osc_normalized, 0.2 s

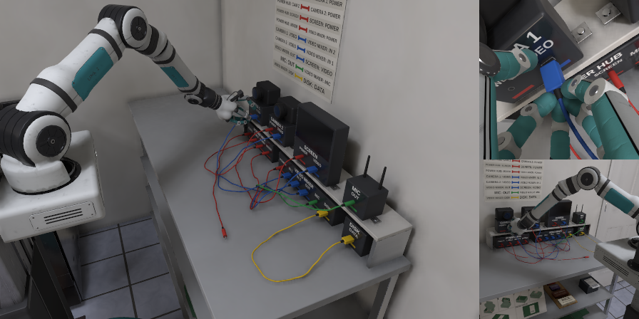R 739 393 153, 84 0 -55, -55 2 -83, 30, tips 0 -45 147, 12 1 147, 4 11 148, -6 11 149, -12 0 148. Base. Camera 207 -768 755, 33 78 -53, 92 -39 0

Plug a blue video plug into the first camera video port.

[0.027, -0.002, 0.006, 0.000, 0.000, 0.000, 0.81, 0.000, 0.000, 0.000, 0.006, -0.004, 0.006, 0.000, 0.000, 0.000, 0.000, 0.000, 0.000, 0.000, -0.006, 0.003, 0.000, 0.000, 0.000]
